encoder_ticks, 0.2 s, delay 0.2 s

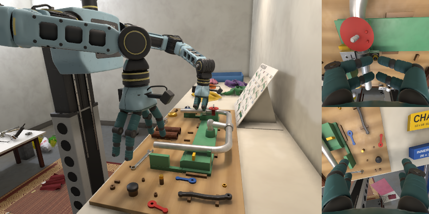R joints 80 83 -92 115 -96 80 -42, 397 -376 164, -1 0 -100, -26 -96 0, 112, tips 19 -66 131, 19 66 131, -19 66 131, -19 -66 131. L joints 76 38 -101 88 -96 75 -42, 470 170 73, -11 1 -99, -4 -100 -1, 7, tips 19 11 109, 19 -12 109, -19 -9 108, -19 9 108. Torso joints 748. Base. Camera 585 -776 364, -31 91 -26, 95 30 -6
2961,2993,999,3362,950,2961,1573,112,19,-66,131,19,66,131,-19,66,131,-19,-66,131,2916,2485,902,3044,960,2897,1571,7,19,11,109,19,-12,109,-19,-9,108,-19,9,108,748,0,0,2048

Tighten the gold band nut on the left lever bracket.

2961,2993,999,3362,950,2961,1573,112,19,-66,131,19,66,131,-19,66,131,-19,-66,131,2890,2500,934,3059,943,2836,2297,6,19,12,109,19,-11,109,-19,-11,108,-19,11,109,748,0,0,2048
